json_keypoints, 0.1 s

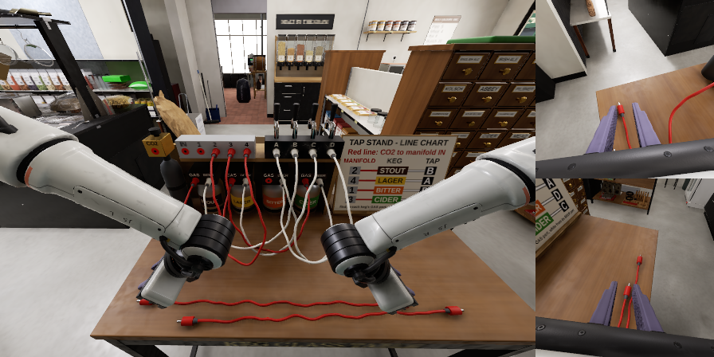R 353 -300 107, 12 -70 -70, -99 -14 -3, 30. L 358 258 125, 15 68 -72, 98 -18 4, 30. Base. Head 0 35. Camera 158 0 534, 82 0 -57, 0 -100 0
{"right": {"points": [338.2, -216.3, 190.9, 377.9, -296.8, 107.4, 328.4, -303.9, 105.7]}, "left": {"points": [339.7, 177.1, 211.2, 382.8, 253.7, 125.7, 333.2, 262.6, 123.5]}, "base": [0.0, 0.0, 0.000], "head": [0.000, 0.611]}

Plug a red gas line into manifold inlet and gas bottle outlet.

{"right": {"points": [345.4, -231.2, 157.1, 374.2, -315.3, 72.7, 324.3, -317.2, 72.4]}, "left": {"points": [349.1, 198.9, 166.1, 379.5, 281.5, 80.7, 329.1, 284.2, 80.3]}, "base": [0.1, 0.1, 0.000]}
